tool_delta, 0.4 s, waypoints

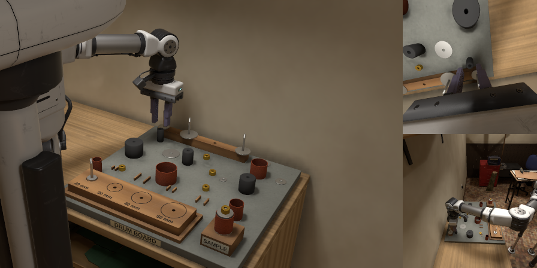R -77 562 1159, 0 100 0, -89 0 46, 30. Base. Camera 1455, 3 46 89, 100 -7 0

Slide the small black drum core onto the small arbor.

R501500540 B500500500
